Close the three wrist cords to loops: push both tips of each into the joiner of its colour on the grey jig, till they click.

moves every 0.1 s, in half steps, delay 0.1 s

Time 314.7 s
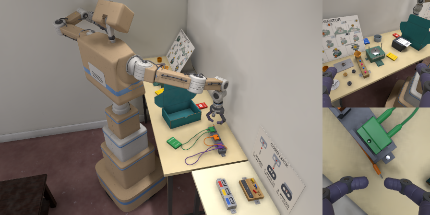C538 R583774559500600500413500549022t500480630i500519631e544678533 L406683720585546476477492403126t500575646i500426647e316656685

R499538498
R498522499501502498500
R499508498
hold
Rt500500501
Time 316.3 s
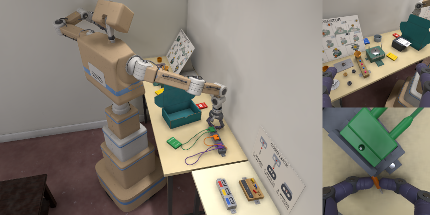C538 R583783558501600500416501554007t500488630i500511630e543684537 L406683721585546475477492403126t500575646i500426647e316656685

Rt500515488i500476481
Rt500516488i500475480
R496488499t500518489i500474481
R496466499t500517489
R499440489500502500500
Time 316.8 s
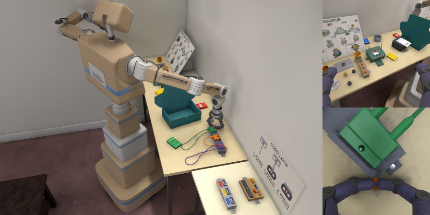C538 R583782558500600500416501554001t500490628i500508628e543683536 L406683720585546475477492403126t500575646i500426647e316656685

R501420473501508498500i500474479
R505412452504514495500
R511422430502520492500
R512434414502524492500
R508446405502524494500
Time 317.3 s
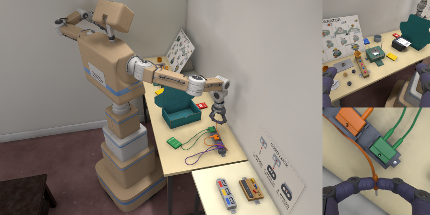C538 R585763548505600501422503562000t500490628i500508629e541673521 L406683720585546475476492403126t500575646i500426647e316656685

R501462399501520496500
R497474393501514498500
R486484392501512498500
R476492394498512499500
R455500402498512499500
